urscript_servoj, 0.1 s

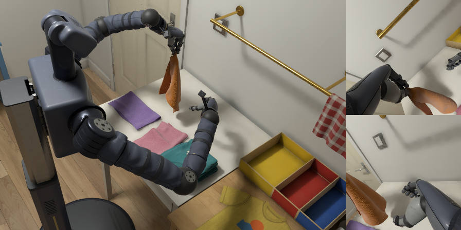R joints 55 32 -63 86 83 -34 41, 602 18 1003, -18 80 -57, 97 23 0, 65, tips 15 7 124, 21 86 126, 4 86 125, -13 87 121, -28 89 109. L joints 80 45 -56 112 53 -98 56, 568 201 1183, 10 3 -99, -99 -6 -11, 0, tips 14 -36 125, 22 -51 126, 4 -49 125, -13 -46 122, -28 -49 109. Torso joints 752. Base. Camera -91 -1002 2095, 35 63 -69, 90 -44 6
servoj([0.9536, 0.5508, -1.0985, 1.5065, 1.4422, -0.5914, 0.7226]) # right
rq_move(83) # right
set_thumb([0.015, 0.007, 0.124]) # right
set_index([0.021, 0.086, 0.126]) # right
set_middle([0.004, 0.086, 0.125]) # right
set_ring([-0.013, 0.087, 0.121]) # right
set_little([-0.028, 0.089, 0.109]) # right
servoj([1.3963, 0.7851, -0.9708, 1.9583, 0.9276, -1.7122, 0.9720]) # left
rq_move(255) # left
set_thumb([0.014, -0.036, 0.125]) # left
set_index([0.022, -0.051, 0.126]) # left
set_middle([0.004, -0.049, 0.125]) # left
set_ring([-0.013, -0.046, 0.122]) # left
set_little([-0.028, -0.049, 0.109]) # left
set_torso([0.752])
set_base([0.000, 0.000, 0.0000])

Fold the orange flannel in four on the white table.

rq_move(84) # right
set_thumb([0.015, 0.006, 0.124]) # right
set_index([0.021, 0.087, 0.125]) # right
set_thumb([0.018, -0.066, 0.112]) # left
set_index([0.019, -0.032, 0.118]) # left
set_middle([0.005, -0.042, 0.121]) # left
set_base([0.000, 0.000, 0.0003])
